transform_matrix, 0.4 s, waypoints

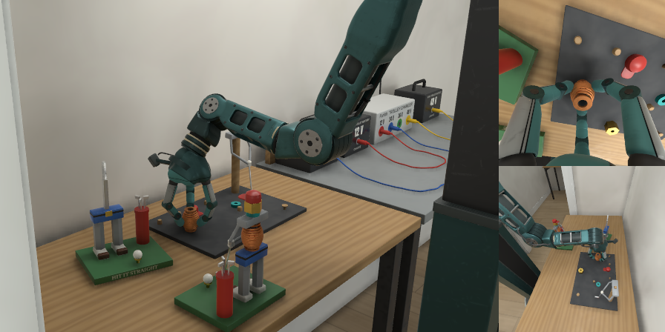R 490 80 40, 0 0 -100, -26 -97 0, 34, tips 0 -24 152, 23 13 152, -22 13 152. Camera -384 936 606, 60 -72 -34, -77 -64 2
matrix: 0.965 -0.261 -0.001 0.490 -0.261 -0.965 0.001 0.080 -0.001 -0.001 -1.000 0.040; gripper: 0.034; thumb: 0.000 -0.024 0.152; index: 0.023 0.013 0.152; middle: -0.022 0.013 0.152

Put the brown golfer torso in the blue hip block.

matrix: 0.965 -0.261 0.000 0.490 -0.261 -0.965 0.001 0.080 0.000 -0.001 -1.000 0.045; gripper: 0.019; thumb: 0.000 -0.019 0.151; index: 0.017 0.009 0.150; middle: -0.014 0.009 0.149
